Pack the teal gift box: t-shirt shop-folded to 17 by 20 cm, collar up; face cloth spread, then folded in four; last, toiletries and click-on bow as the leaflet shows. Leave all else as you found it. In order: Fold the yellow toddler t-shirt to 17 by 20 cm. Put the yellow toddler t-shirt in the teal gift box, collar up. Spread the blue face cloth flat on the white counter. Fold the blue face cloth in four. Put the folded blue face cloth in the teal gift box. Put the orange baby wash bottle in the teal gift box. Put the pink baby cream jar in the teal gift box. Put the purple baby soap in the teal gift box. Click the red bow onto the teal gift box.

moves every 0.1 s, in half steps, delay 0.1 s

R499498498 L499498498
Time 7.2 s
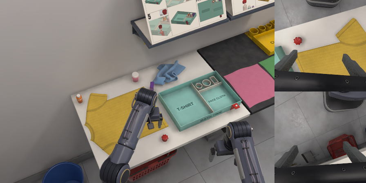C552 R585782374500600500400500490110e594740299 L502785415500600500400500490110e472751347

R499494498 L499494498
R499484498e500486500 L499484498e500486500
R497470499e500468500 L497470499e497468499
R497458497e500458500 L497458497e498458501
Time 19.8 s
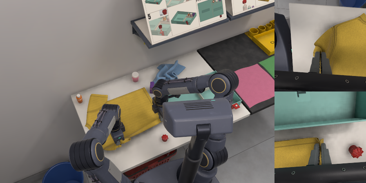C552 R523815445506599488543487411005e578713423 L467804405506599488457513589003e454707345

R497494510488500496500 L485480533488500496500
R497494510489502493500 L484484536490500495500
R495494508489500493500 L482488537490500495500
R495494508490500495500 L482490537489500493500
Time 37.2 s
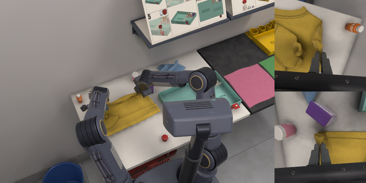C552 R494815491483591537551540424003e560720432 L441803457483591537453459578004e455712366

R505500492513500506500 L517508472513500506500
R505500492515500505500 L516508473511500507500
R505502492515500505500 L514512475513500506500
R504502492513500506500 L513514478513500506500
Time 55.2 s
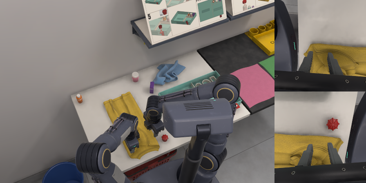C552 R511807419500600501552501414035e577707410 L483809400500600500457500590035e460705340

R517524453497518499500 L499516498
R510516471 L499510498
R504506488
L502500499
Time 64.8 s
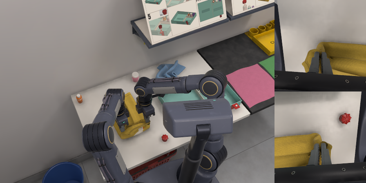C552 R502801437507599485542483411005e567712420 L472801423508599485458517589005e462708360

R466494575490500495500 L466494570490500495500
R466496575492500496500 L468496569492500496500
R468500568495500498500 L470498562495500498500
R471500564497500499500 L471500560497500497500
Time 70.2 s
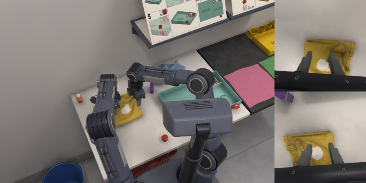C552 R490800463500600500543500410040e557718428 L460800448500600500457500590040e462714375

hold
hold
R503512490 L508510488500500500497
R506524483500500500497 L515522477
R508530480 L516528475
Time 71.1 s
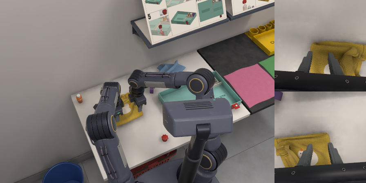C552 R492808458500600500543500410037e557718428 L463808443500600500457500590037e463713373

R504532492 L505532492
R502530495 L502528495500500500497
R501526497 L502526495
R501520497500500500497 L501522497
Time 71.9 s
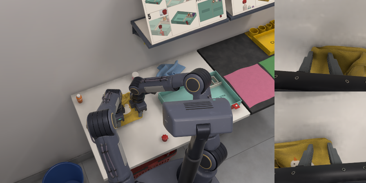C552 R492819457500600500543500410032e555720430 L464818441500600500457500590034e462715377

R502504499500500500503
hold
hold
hold
hold
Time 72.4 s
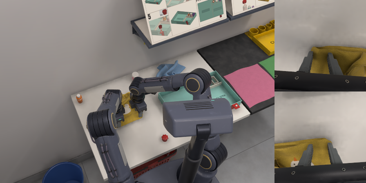C552 R492819457500600500543500410035e554720430 L464819441500600500457500590034e462715377

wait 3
L500504500
R500504500500500500495 L500504500500500500495
R499504503 L500504500
R499504503500500500490 L498502501500500500490
R499504503 L499504503
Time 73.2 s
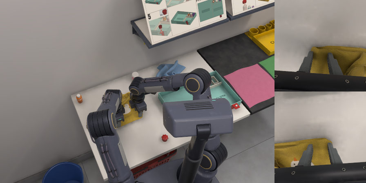C552 R492819458500600500543500410033e554721430 L464819442500600501457499590030e462715377

R501504502499500498495 L499504503498500501496
R500504504
R500504504500500500495 L499504503499500498495
R500504504 L497504503
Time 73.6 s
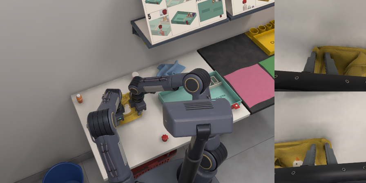C552 R492819458500600500543500410021e554721431 L464819443500600500457500590021e462715378

R500504504500500500494 L497504503498500501495
R500504504 L497504503
R500506504 L499504503
L498504501500500500500
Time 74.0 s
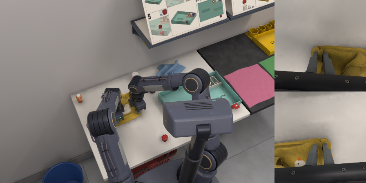C552 R491819459500600500543500410012e553722431 L463819444500600500457500590012e462716379

hold
hold
R502504499500500500494 L500504500500500500494
R500504500
hold
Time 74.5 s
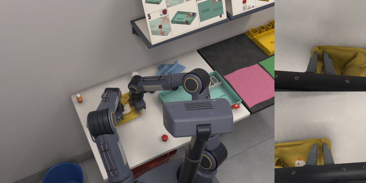C552 R491819460500600500543500410012e553722432 L463819444500600500457500590012e462716379

L497502499
hold
hold
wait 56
R503498501502500499500 L500496500501500502500
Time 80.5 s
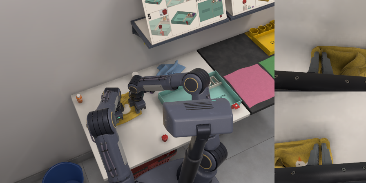C552 R491818460500600500543500410006e553722432 L463819444500600500457500590006e462716379

R503490501504500500500 L498488501503500503500
R502482499505500502500 L498480501505500502500
R500474500505500502490 L500472500505500502500
R501468502 L500468500505500502500
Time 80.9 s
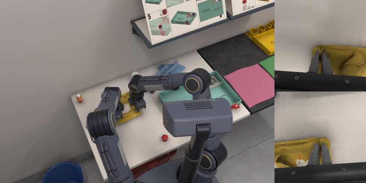C552 R491816460499600503543503410006e554721430 L462816445499600503457497590006e462715377

R501464502505500502500 L499466503505500502500
R497462503510500505500 L496462506508500504500
R496454506513500506500 L495454510513500506500
R496448508515500507500 L494448513515500507500
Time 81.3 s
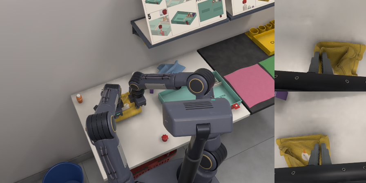C552 R490808461496600508543509410005e557718427 L462808446497600508457491590006e462712373

R496444508515500507500 L493444515516500509500e513486472
R496442508515500507500 L492442514515500507500
R498442507515500507500 L496442512515500507500
R497444503515500507500 L496446506515500507500
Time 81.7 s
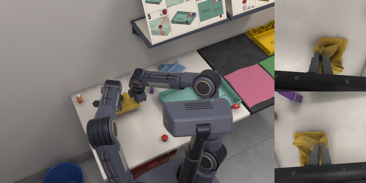C552 R490796463491598519542521412005e562713421 L460796449491598519458479588006e464709366

R499446503515500507500 L499446503515500507500
R500446500515500507500 L500446500515500507500
R502448499515500507500 L500448500514500508500
R502448499515500507500 L499448498514500508500
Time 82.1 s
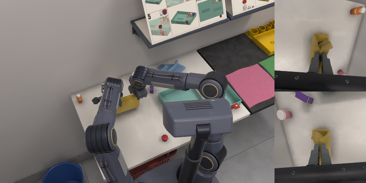C552 R489784464486594530541533415004e566710416 L460784450486594530460467585006e464707358

R501450497515500507500 L501448497515500507500
R501450497514500508500 L503448497515500507500
R501450497514500508500 L503448497514500508500
R503450497513500506500 L502450495511500507500
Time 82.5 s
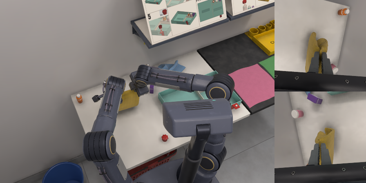C552 R489773464481590540538545419004e571708411 L460773450481590540462455581006e464705350

R504452492510500503500 L502452493510500503500
R503452490508500504500 L504454492508500504500
R505452490508500504500 L505454490508500504500
R507454489508500504500 L508454488508500504500
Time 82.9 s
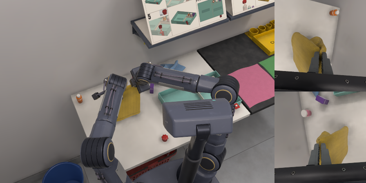C552 R490763462478586546537551422004e575706407 L461763449478586546463449578006e463705345

R508454486508500504500 L508454486508500504500
R507456485508500504500 L507454485506500504500
R505458485507500502500 L505458485506500504500
R505474492 L504474492
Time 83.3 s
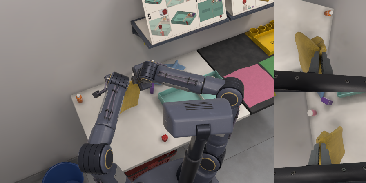C552 R491753460476583551535556425004e579706404 L462753446476583551465444575006e462705340

R503492497
R500498500501500502500 L502500499
hold
hold
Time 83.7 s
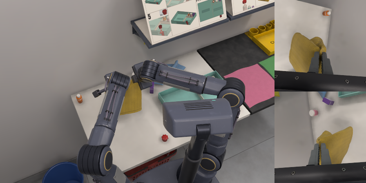C552 R491751459475582552535557426004e580706404 L462751445475582551465443574006e462705338

hold
R501500497
hold
hold
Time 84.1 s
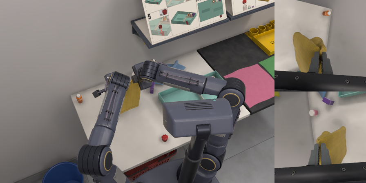C552 R491751459475582552535557426004e580706404 L462751445475582551465443574006e462705338

hold
hold
hold
hold
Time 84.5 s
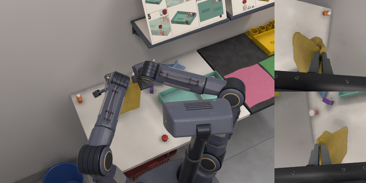C552 R491751459475582552535557426004e580706404 L462751445475582551465443574006e462705338

hold
hold
hold
hold
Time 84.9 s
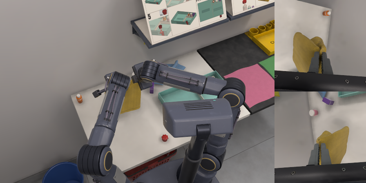C552 R491751459475582552535557426004e580706404 L462751445475582551465443574006e462705338

hold
hold
hold
hold
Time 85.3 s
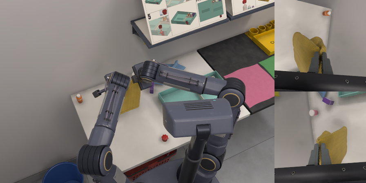C552 R491751459475582552535557426004e580706404 L462751445475582551465443574006e462705338

hold
hold
hold
hold
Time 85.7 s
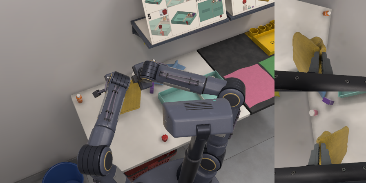C552 R491751459475582552535557426004e580706404 L462751445475582551465443574006e462705338

hold
hold
hold
hold
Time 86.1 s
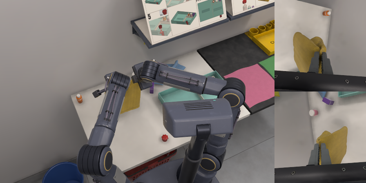C552 R491751459475582552535557426004e580706404 L462751445475582551465443574006e462705338

hold
hold
hold
hold
hold
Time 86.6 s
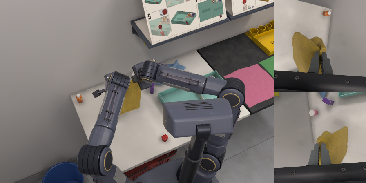C552 R491751459475582552535557426004e580706404 L462751445475582551465443574006e462705338

hold
hold
hold
B500494500
B500482500
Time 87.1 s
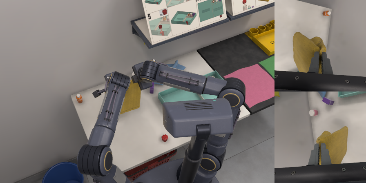C552 R491751459475582552535557426004e580706404 L462751445475582551465443574006e462705338

B500468501
B499456501
B499447500
B500443500
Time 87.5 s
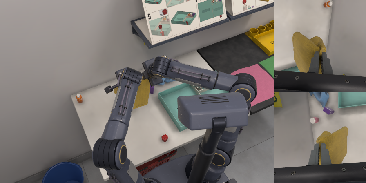C552 R505751466475582552535557426004e592706409 L476751452475582551465443574006e474705344

B500442500
B499447500
L498498494502498499500 B499452500
B500465500
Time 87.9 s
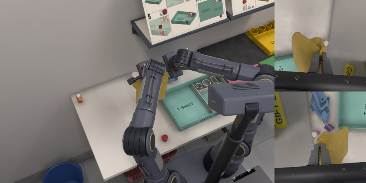C552 R528751476475582552535557426004e614706420 L499751462475582551465443574006e496705354

B500478500
hold
hold
hold
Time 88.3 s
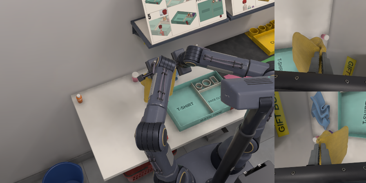C552 R535751480475582552535557426004e623706424 L505751466475582552464443574006e505705358

hold
R504498500
hold
hold
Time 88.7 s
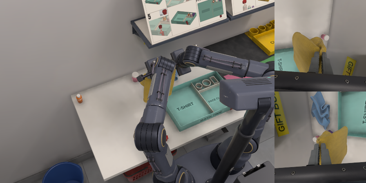C552 R535751480475582552535557426004e623706424 L505751465475582552464443574006e505705358

hold
hold
hold
hold
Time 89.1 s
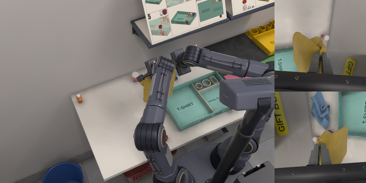C552 R534751480475582552535557426004e623706424 L505751465475582552464443574006e505705358

hold
hold
R528500511 L528498511
R554500525 L555500527
R565500531 L565500531
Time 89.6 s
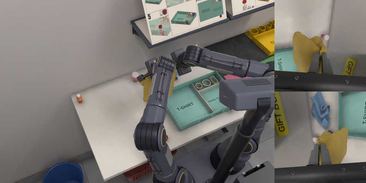C552 R536751480475582552535557426004e625706423 L507751466475582552464443574006e506704360

R558498530 L557500528
R553500527 L553500527
R546500526 L546500526
R540502521 L538502522
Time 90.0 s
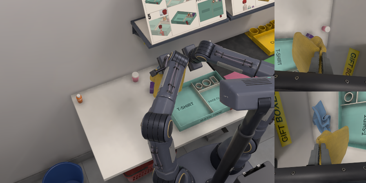C552 R549751487475582552535557426004e633706420 L520751473475582552464443574006e511704368

R535500519 L533502520
R526502518 L526502518
R521502516 L521502516
R513506512 L513506512
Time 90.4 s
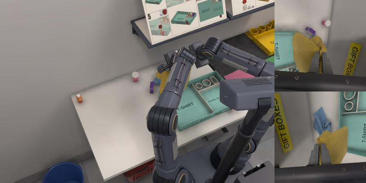C552 R557752492475582552535557426004e636706418 L527752479475582552464443574006e516704374

R509508512 L509510512
R507514512 L504514511
R505520513 L504520511
R500522511 L502524512
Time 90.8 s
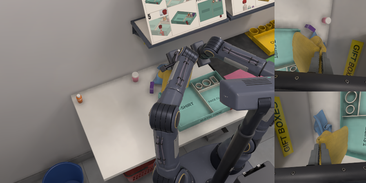C552 R559754496475582552535557426004e637707419 L530754482475582552464443574006e518705378

R499522509 L498522511
R500514506 L498514505
R500504500
hold
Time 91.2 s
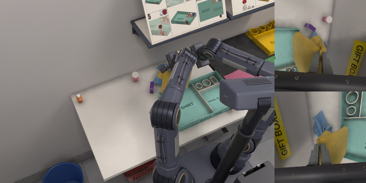C552 R559759498475582552535557426004e635707420 L530759484475582552464443574006e519706380

hold
hold
hold
hold
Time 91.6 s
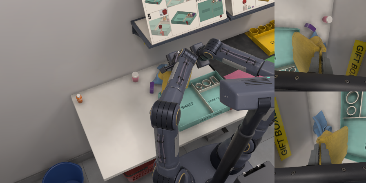C552 R559759498475582552535557426004e635707420 L530759484475582552464443574006e519706380

hold
hold
hold
L499498498
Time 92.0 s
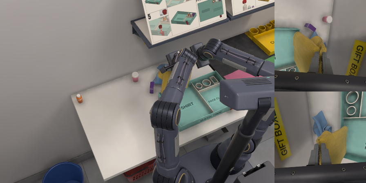C552 R559759498475582552535557426004e635707420 L530759484475582552464443574006e519706380

hold
hold
hold
hold
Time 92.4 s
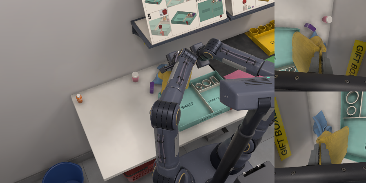C552 R559759498475582552535557426004e635707420 L530759484475582552464443574006e518706380

hold
hold
hold
hold
hold
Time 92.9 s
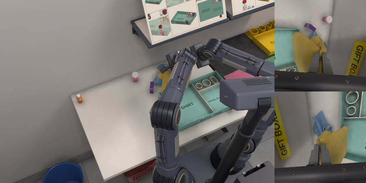C552 R559759498475582552535557426004e635707420 L530759484475582552464443574006e518706380

hold
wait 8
R500508513 L502508512
R501520525 L503520525
R503524525 L501524525
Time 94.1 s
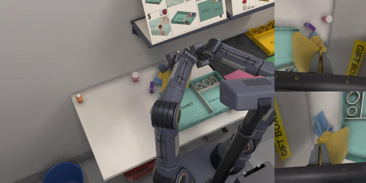C552 R559760500475582552535557426004e635707420 L530760486475582552464443574006e519706381

R501518515 L499518513
R501514504 L501514504
R499512498 L501512497
R500512496 L500512496
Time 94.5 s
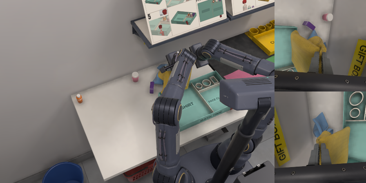C552 R560765504475582552535557426004e633707422 L530765490475582552464443574006e520707385

R503512490 L503514490
R512516474 L510518475
R520524456 L520522456
R523530447 L525530446
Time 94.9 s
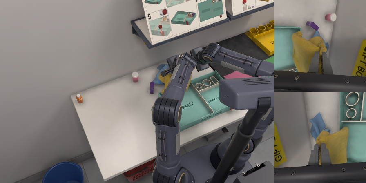C552 R561769500475582552535557426004e635707421 L532769486475582552464443574006e520707384

R525538442 L526538443
R526548439497500499500 L526548439497500499500
R529556436495500498500 L528556436495500498500
R529560436492500496500 L528562436492500496500
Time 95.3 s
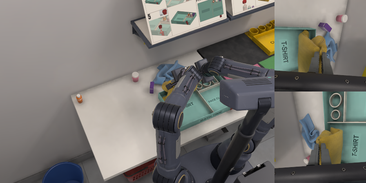C552 R567778488476582551535557426004e641707414 L538778474475582551464443574006e520705377

R528562438490500495500 L528562438490500495500
R523556447489500493500 L525556446487500494500
R520548456489500493500 L519548454487502494500
R515536467490500495500 L515536467490502495500
